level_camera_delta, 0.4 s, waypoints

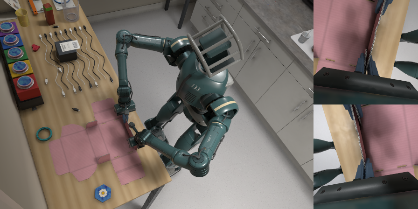R 49 1370 749, 12 94 -31, -91 -2 -41, 3. L 102 1374 623, -19 94 29, 89 4 45, 10. Base. Camera 1415, 14 83 53, 99 -17 0

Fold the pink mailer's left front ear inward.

R500500500499500499538 L500500499500500500490 B500500500
